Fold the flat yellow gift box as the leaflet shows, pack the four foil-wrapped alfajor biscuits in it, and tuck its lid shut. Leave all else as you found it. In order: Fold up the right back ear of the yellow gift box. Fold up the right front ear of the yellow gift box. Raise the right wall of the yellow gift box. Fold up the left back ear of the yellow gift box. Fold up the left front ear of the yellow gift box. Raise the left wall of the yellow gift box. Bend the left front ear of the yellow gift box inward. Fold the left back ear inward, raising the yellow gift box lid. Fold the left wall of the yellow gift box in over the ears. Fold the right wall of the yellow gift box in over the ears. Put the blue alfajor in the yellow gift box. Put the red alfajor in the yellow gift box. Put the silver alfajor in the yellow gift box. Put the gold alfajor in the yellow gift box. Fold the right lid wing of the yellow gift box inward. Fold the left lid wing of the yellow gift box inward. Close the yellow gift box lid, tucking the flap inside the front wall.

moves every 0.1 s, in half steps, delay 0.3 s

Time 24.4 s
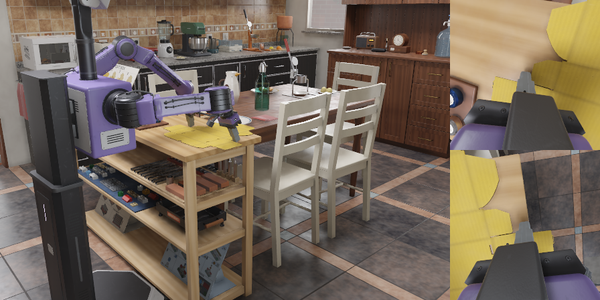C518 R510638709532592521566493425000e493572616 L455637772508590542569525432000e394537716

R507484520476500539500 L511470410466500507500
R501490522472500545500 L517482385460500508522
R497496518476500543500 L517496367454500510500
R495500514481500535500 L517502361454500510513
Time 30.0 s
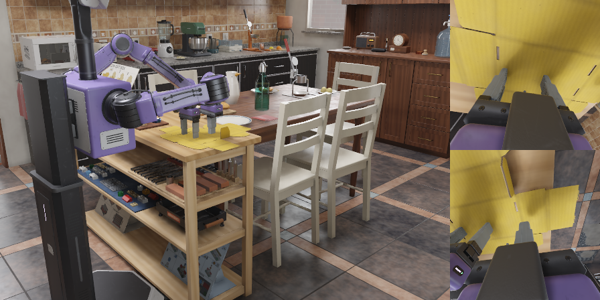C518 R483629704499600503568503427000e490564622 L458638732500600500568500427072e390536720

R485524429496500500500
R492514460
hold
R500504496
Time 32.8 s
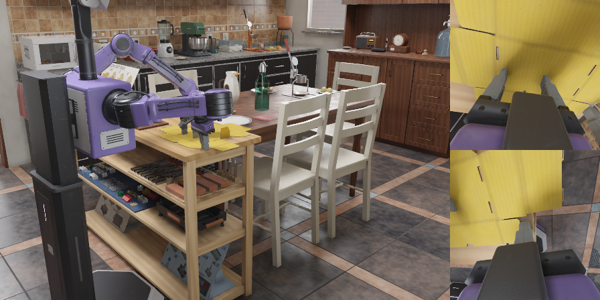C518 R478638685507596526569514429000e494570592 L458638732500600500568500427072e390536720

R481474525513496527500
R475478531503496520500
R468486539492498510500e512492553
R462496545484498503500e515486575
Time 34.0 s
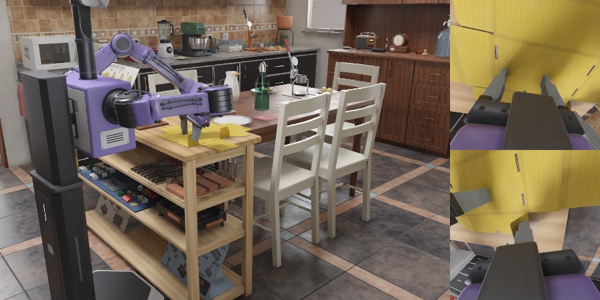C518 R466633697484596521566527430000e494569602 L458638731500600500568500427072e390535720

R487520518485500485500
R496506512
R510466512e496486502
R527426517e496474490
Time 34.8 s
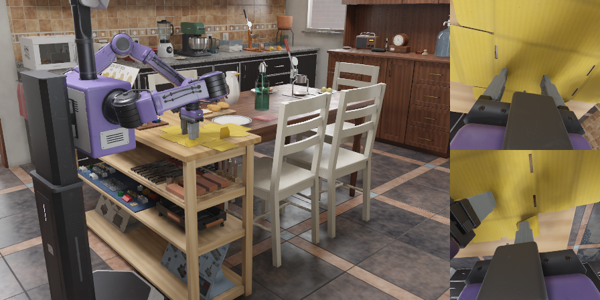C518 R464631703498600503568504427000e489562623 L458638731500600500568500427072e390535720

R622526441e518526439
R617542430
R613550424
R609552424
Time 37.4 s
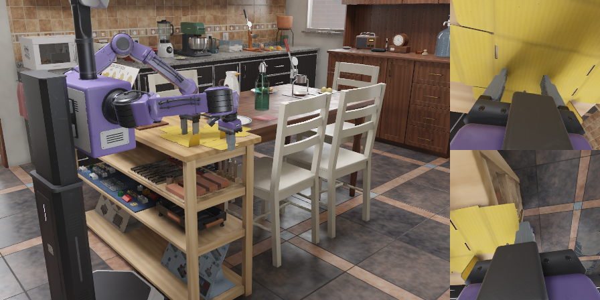C518 R505639683507599513568505426000e494570594 L458638731500600500568500427072e390535720

R498486506529496537500e493520464
R498488506523496533500
R498490506517496527500
R498492506513496523500
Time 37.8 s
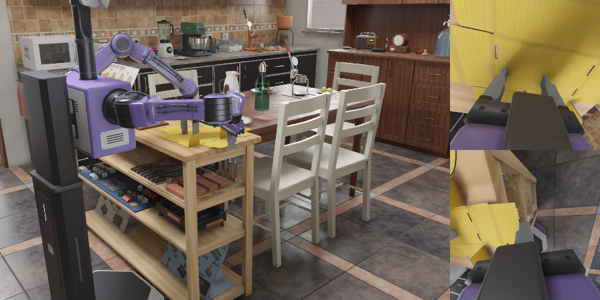C518 R505637683492595529566527430000e493573587 L458638731500600500568500427072e390536720

R498490506513496527500
R496486506515496533500
R494482508519496537500
R494478510525496535500
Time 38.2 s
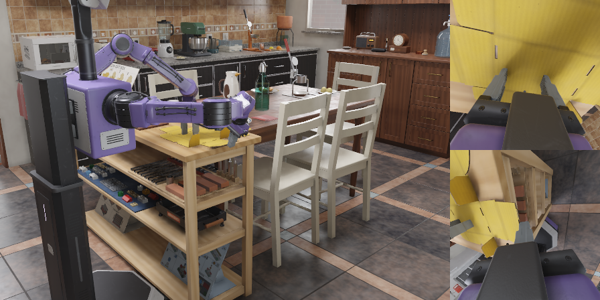C518 R504635684477590538562543435000e493576584 L458638731500600500568500427072e390536720

R489472516525498529500
R485466523519500521500
R475456533510500510500
R464446545498500498500e505484520
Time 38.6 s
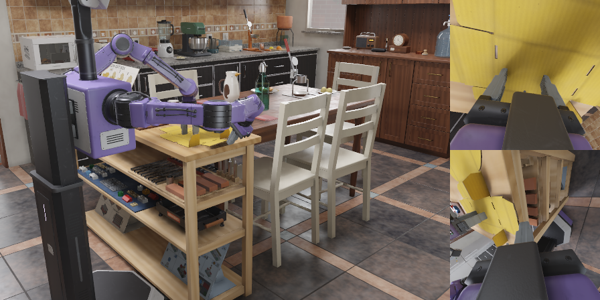C518 R503631685458577547552564443000e492578583 L458638731500600500568500427072e390536720

R454438554486500489500e508470540
R445434564477500479500e510454560
R439438574469500475500e509442584
R431448581465500471500e504436606
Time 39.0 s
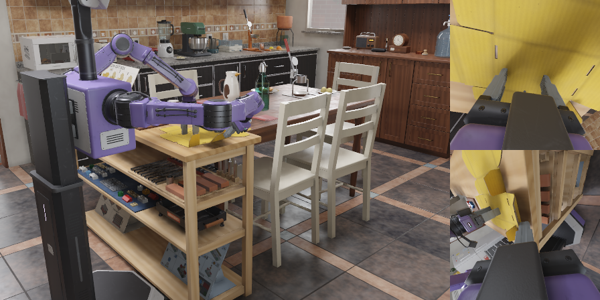C518 R499624690455574550550567445000e493577584 L458638731500600500568500427072e390536720

R427466585463500469500
R425484587463500467500
R427504585463500467500
R431522583463500467500e458452646
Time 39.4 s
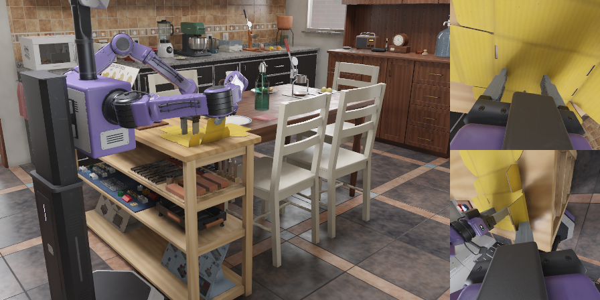C518 R489614701466587536558550436000e494569596 L458638731500600500568500427072e390536720

R447506564473500475500
R471460537490500490500
R491424514506500502500
R500418504514500511500
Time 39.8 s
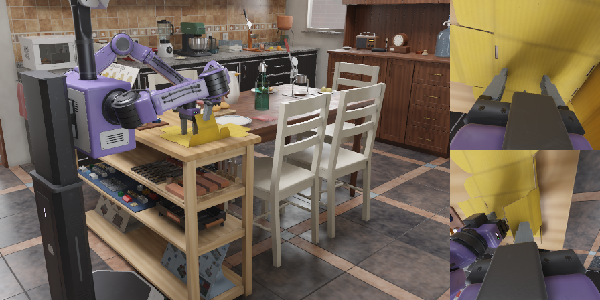C518 R476615714484597517565524428000e490559618 L458638731500600500568500427072e390536720

R498444502512500510500 L500500500
R492476504506500506500e502500494 L500478500
R490506504498500500510e500504506 L497468522500500500481
R490528502490500492507e495504520 L494470562500500500500
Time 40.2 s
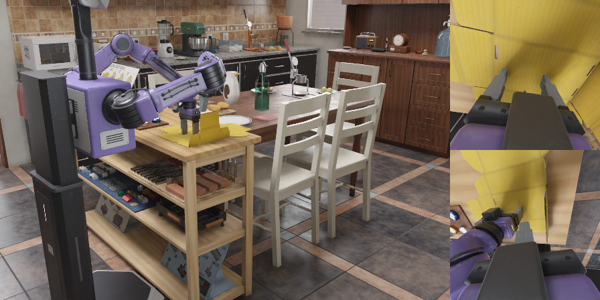C518 R474604717484597518565524428000e486553624 L458638731500600500568500427072e390536720

R490542502486500487500 L488486598500500500461
R492550504483500485506 L485500622
R496554506483500485511 L487506632500500500481e483538565
R496554504483500485500 L487506632
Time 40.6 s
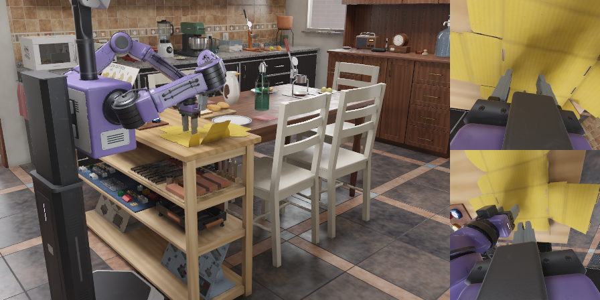C518 R472605717485597517565523428004e486553624 L458634736500600500568500426038e388534721

R496552502483500485505 L487506626500502500486
R494552502483500483500 L487506616
R494542502487500485500 L491504590
R498528502490500492500 L494504556
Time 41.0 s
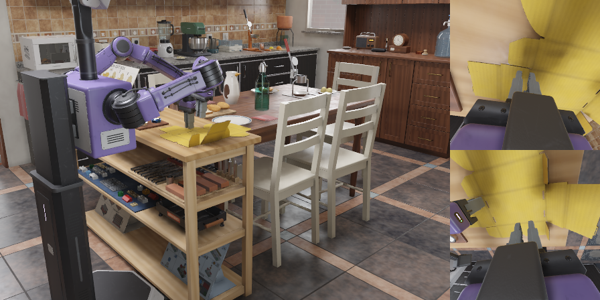C518 R471613718493599508567511426020e484553630 L455635757500600500568500427000e386539731

hold
hold
hold
hold
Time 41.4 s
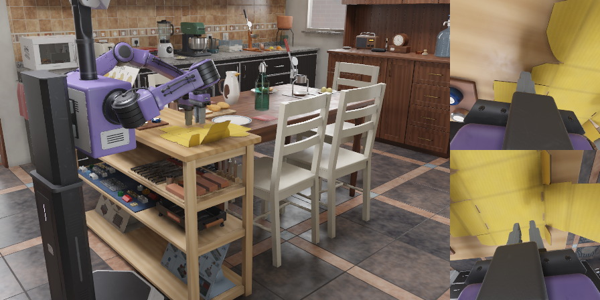C518 R471620719500600500567500426020e481553636 L453636771500600499567499426000e385547738

R498500500
hold
R498516500500500500526e506516500 L500506498
R498544500 L502520496
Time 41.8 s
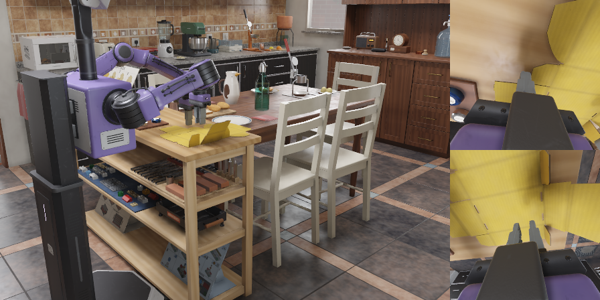C518 R471620719500600500567500426020e481553636 L453636771500600500567500426000e385546738

R496574500500500500540 L504528494
R496590502502500498526
R496586500e508540508
R496566500
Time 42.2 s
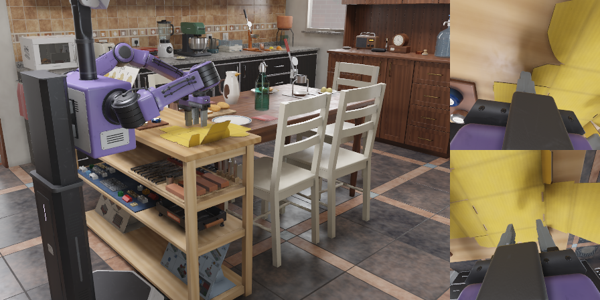C518 R470624718500600500567500426059e481555636 L453637771500600500567500426000e385547738

R498546500500500500500
R500532500
R500522500 L502502496
L506502492
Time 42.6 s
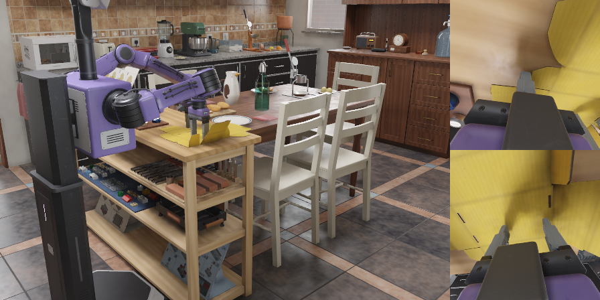C518 R470637719500600500567500426072e482561638 L454639771500600500567500426000e386548738

L508502490504500496500
L508500492513500486500
L506498494517500477500
L506496496515500469500
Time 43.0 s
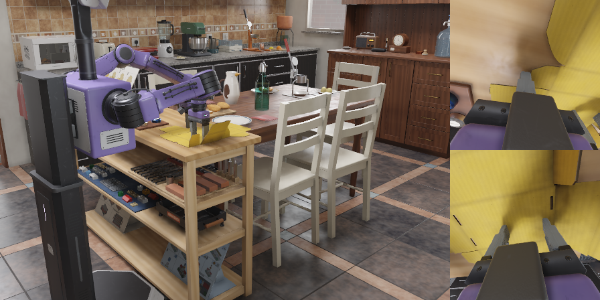C518 R470639719500600500567500426072e482563638 L454639770500600500567500426000e386548738

L506494494505500462500
L508490494490502460500
L508486492478504459500
L510482490467506463500
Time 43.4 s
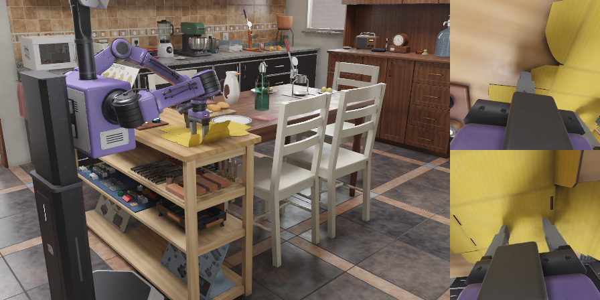C518 R470639719500600500567500426072e482563638 L454639770515598510567497426000e382540736

L513478486463506467500
L517476483463506475500
L521474477467506483500
L527478469476504495500
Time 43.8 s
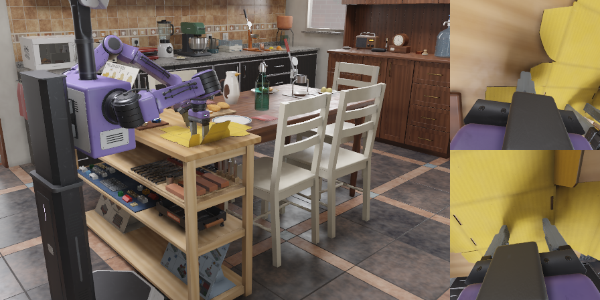C518 R470639719500600500567500426072e482563638 L455636769536593496562473427000e369541746

L534484461486504503500
L540494456496502512500
L540498462499502518500
L535502465499502524500
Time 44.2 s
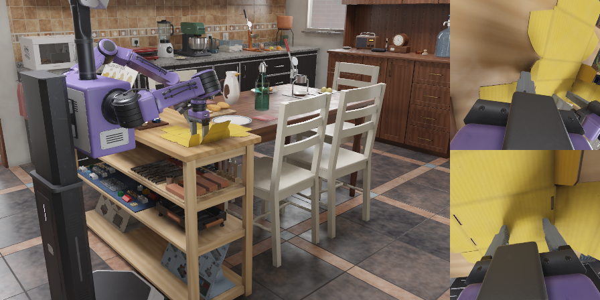C518 R470639719500600500567500426072e482563638 L458632765541589482559459430000e366545750

L531510467501502530500
L531516467503502534500
L531520467509502534500
L529526469519502533500
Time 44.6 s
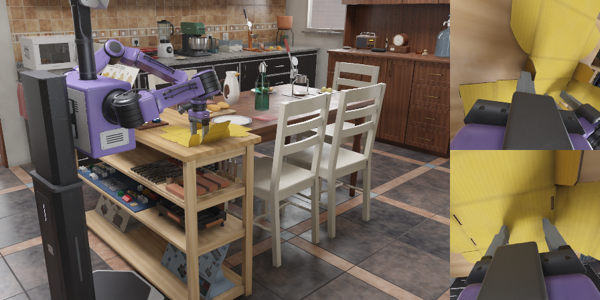C518 R470639719500600500567500426072e482563638 L463631760532593481561465430000e373545746

L527528471525500529500
L525530475527500525500
L521524481521500519500
L514516491514500511500
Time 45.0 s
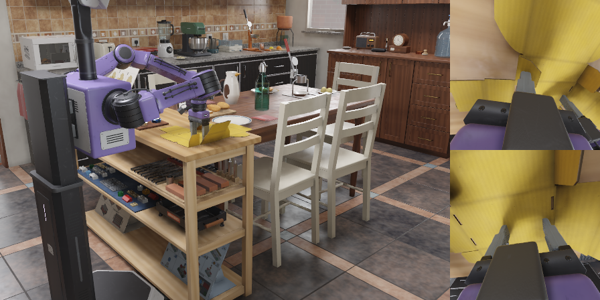C518 R470639719500600500567500426072e482563638 L468634755513598486566481427000e386549738

L500488494
L488450490500500500500e478458501
L465424485
L435422483
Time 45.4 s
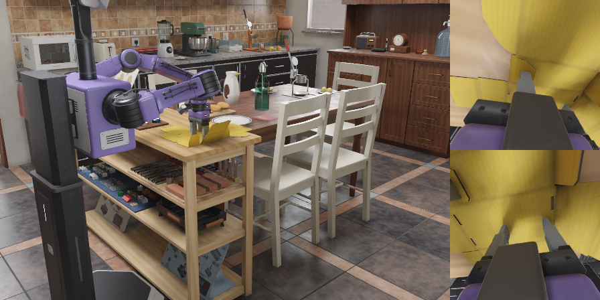C518 R470639719500600500567500426072e482563638 L470637752502600498567497426000e395552729

L405454482
L387492484500500502500
L378520485
L374534489502500504500
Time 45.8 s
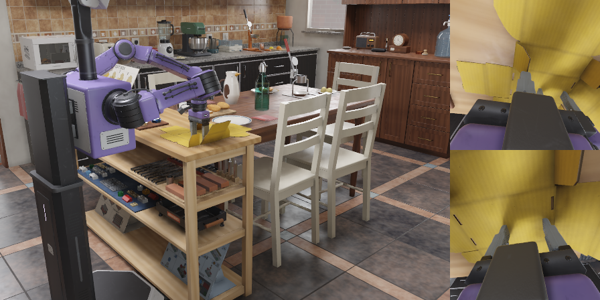C518 R470639719500600500567500426072e482563638 L462626749503600498567496426000e386539730

L372538489502500504500
L372540489502500504500
L382538487502500504500e442464502
L400532490502500504500
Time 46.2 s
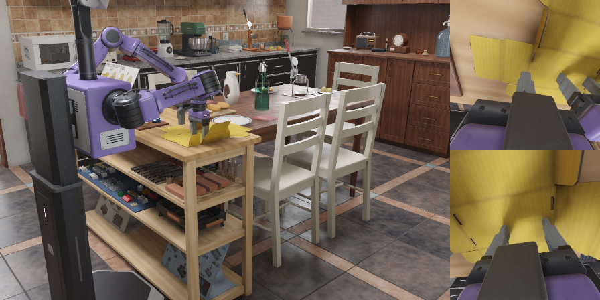C518 R470639719500600500567500426072e482563638 L442630746502600499567498426000e374527730

L428524491
L460514496
hold
hold
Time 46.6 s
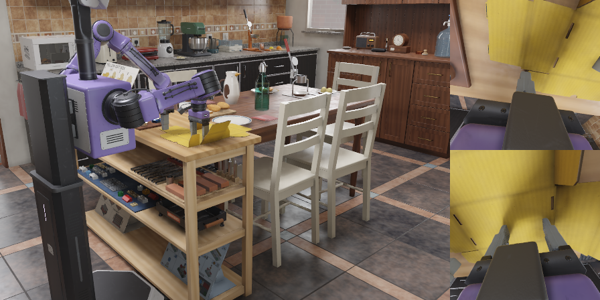C518 R470639719500600500567500426072e482563638 L426635744501600500567499426000e367523730

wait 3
L502502502
L502502504
hold
L502502504
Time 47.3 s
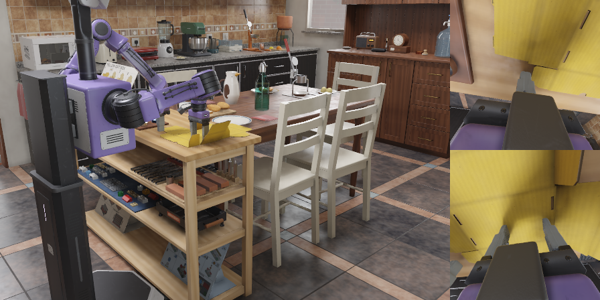C518 R470639719500600500567500426072e482563638 L423636743500600500567500426000e365522730

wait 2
L504512500
L508520498500502500500
L508524498
L508520496
L510514494
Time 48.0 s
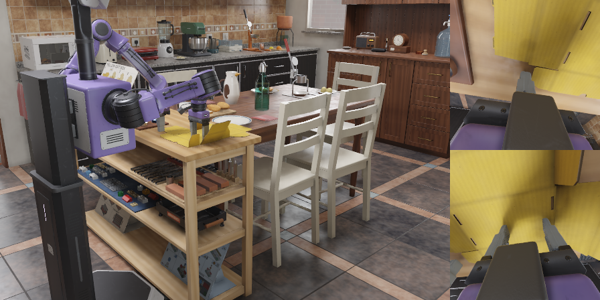C518 R470639719500600500567500426072e482563638 L423637744500600500567500426000e366522730

L510508490
L510502492506500492500
L508500494513500482500
L508498496517500471500
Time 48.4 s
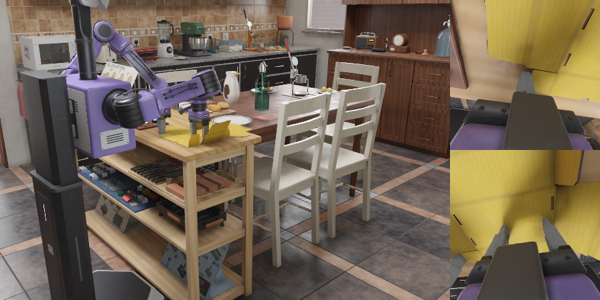C518 R470639719500600500567500426072e482563638 L424639743500600500567500426000e368524730

L508496496513500464500
L508494494500502460500
L510490494484502459500
L510486492472504459500
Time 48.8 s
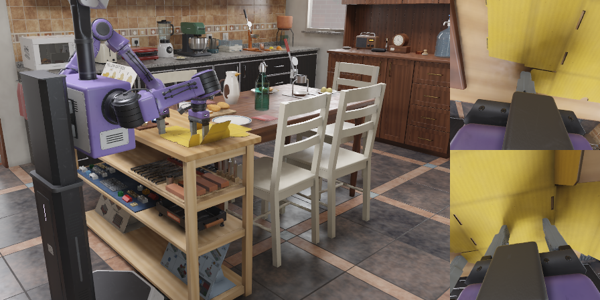C518 R470639719500600500567500426072e482563638 L424639743512599509567499425000e367519724

L512480492465506463500
R500514502500500500500 L514476489463506471500
L519474483465506479500
L525476477472504489500
